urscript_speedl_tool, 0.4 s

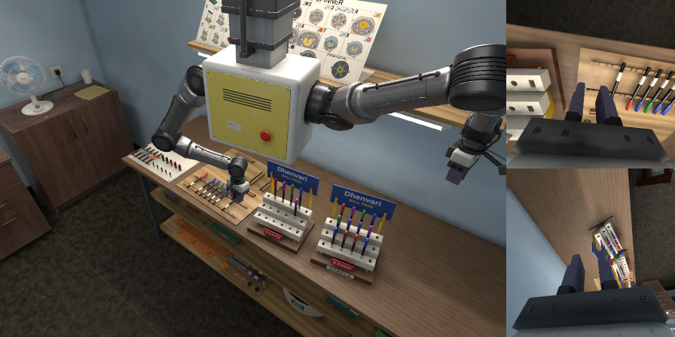R 602 638 740, 0 100 0, -74 0 -67, 24. L -80 1044 1066, -5 100 -8, -75 1 66, 21. Base. Camera 1171, -1 63 78, 100 1 0

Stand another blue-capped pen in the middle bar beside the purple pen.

speedl(in_tool([0.000, 0.000, 0.000, 0.00, 0.00, 0.00]), a=5) # right
rq_move(189) # right
speedl(in_tool([-0.027, 0.103, 0.044, -0.01, 0.72, -0.02]), a=5) # left
rq_move(198) # left
set_base([0.000, 0.000, 0.000])
